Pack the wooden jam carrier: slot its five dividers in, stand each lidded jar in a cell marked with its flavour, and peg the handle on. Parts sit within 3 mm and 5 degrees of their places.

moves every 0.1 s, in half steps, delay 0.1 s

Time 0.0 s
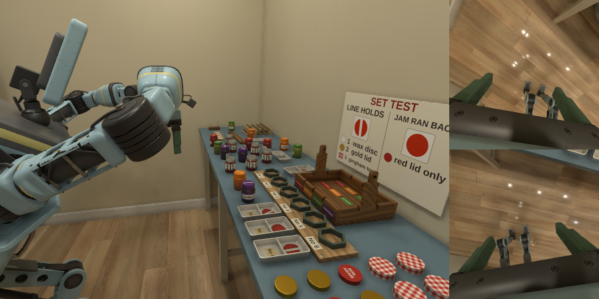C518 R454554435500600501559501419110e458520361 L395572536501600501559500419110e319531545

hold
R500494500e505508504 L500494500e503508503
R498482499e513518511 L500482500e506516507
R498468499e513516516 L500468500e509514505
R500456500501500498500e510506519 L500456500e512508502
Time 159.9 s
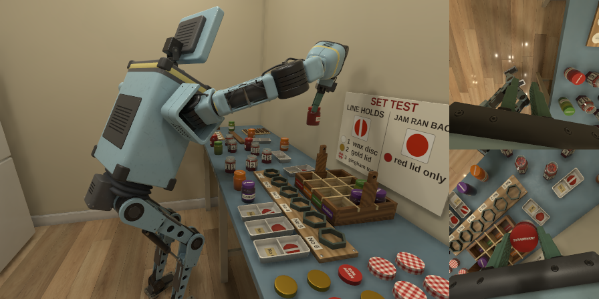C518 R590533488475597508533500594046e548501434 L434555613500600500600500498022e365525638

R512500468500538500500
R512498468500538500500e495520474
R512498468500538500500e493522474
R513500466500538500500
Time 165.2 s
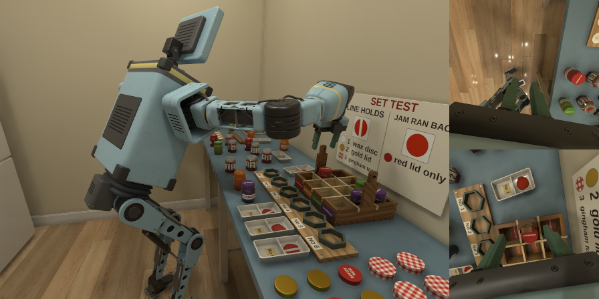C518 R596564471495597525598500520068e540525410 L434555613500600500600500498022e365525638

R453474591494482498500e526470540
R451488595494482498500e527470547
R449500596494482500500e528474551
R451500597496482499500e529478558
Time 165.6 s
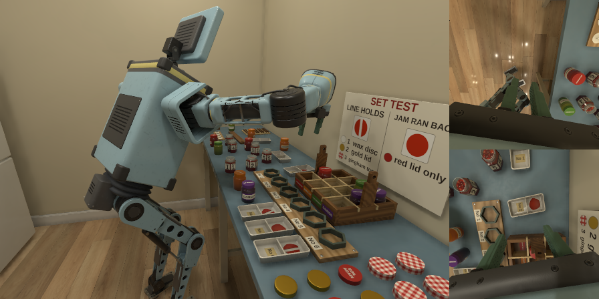C518 R586557491494598519595500532068e545519419 L434556613500600500600500498022e365525638

R450502599496482499500e529478564
R449502596496482499500
R451500597496482499500
R451500597494482498500
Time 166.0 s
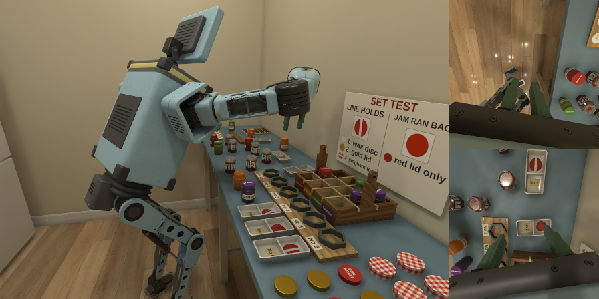C518 R575557512493599515589500545068e552514433 L434555613500600500600500498022e365525638

R451500597495482496500
R451500597497482497500e512476592
R452500597497482497500e506476596
R453500596495482496500e500480601
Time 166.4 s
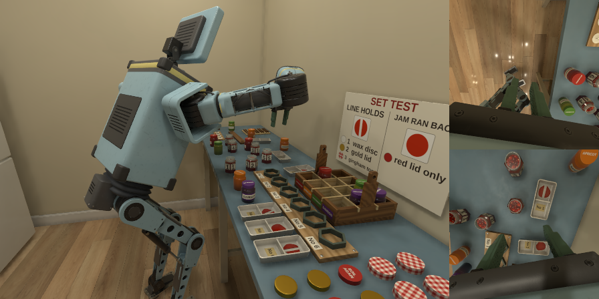C518 R565557533493599510582500557068e556509452 L434555613500600500600500498022e365525638

R451500597495482496500e495484605
R451500597497482497500e489490603
R451500597497482497500e481488602
R453502596497482497500
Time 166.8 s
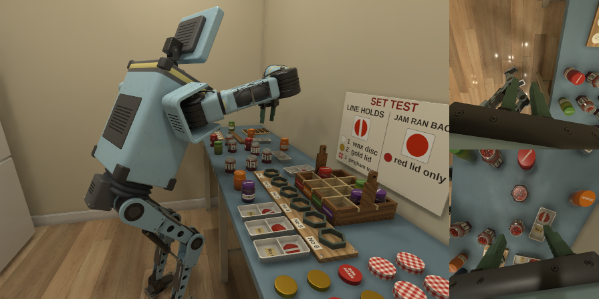C518 R554557554495600505574500567068e555505475 L434555613500600500600500498022e365525638

R452504597498480495500
R453518596498482495500
R457538586498484495500
R463560574498486495500
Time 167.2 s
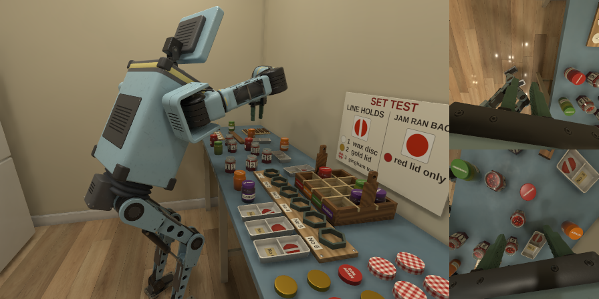C518 R544559575498600502564500577068e548505498 L434555613500600500600500498022e365525638

R474582552499490497500
R483592534501494498500
R492580516
R499556504
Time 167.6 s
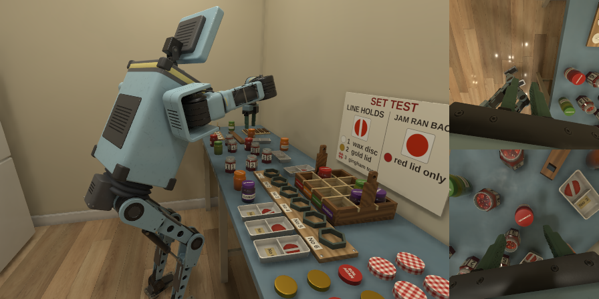C518 R538575588500600500558500582068e542514511 L434555613500600500600500498022e365525638

R500530500
hold
hold
R501500498
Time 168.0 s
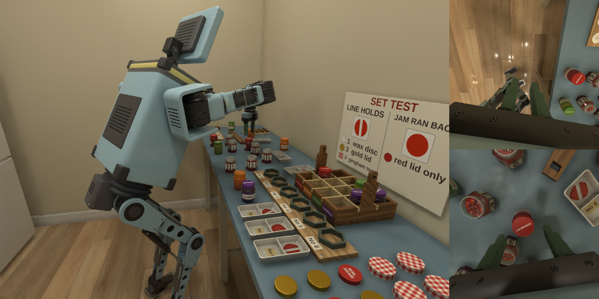C518 R538583588500600500558500582068e543518512 L434555613500600500600500498022e365525638

R501502498
R500514500500498500500
R497528501
R495538502
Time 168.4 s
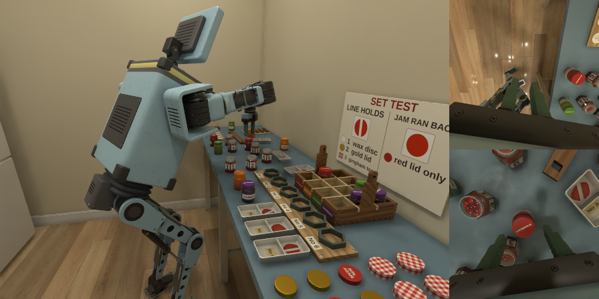C518 R538585588500600500557500582068e543519512 L434555613500600500600500498022e365525638

R497540503
R497536501
R498526499
R500514500
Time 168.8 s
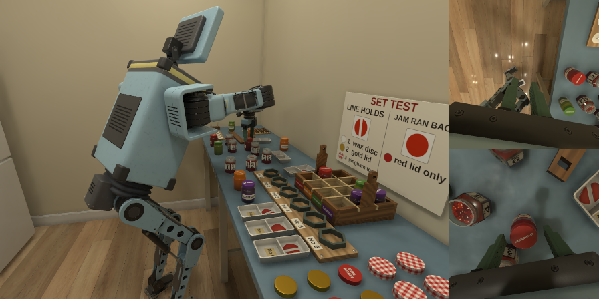C518 R537592589500600500557500582068e542523513 L434555613500600500600500498022e365525638

hold
hold
hold
R498500499500500500460
R500500500500500500460
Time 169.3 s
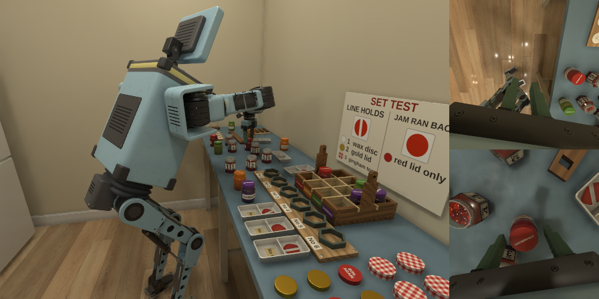C518 R537594589500600500557500582068e542524514 L434555613500600500600500498022e365525638

R500500500500500500460
R500500500500500500460
R500500500500500500490
R500500500499500502490
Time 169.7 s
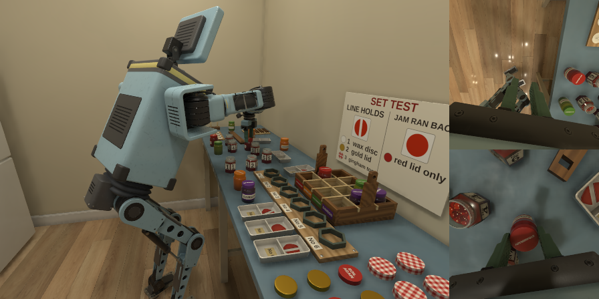C518 R537594589500600500557500582047e542524513 L434555613500600500600500498022e365525638

R500500500499500502490
hold
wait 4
R498500499500500500500
R498502499
